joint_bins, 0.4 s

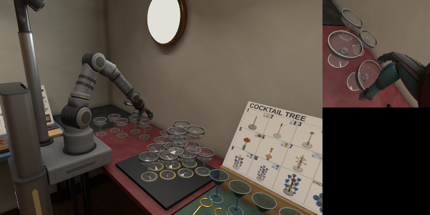R joints -27 24 -14 115 21 6 -14, 518 123 933, 0 0 -100, 99 17 0, 81, tips 13 -15 101, 18 94 102, 3 94 103. Torso joints 581. Base. Camera -242 -945 1447, 61 73 -31, 77 -64 2

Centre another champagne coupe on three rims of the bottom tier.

133 131 133 128 129 125 126 234 128 135 131 128 120 131 128 118 130 128 128 128 128
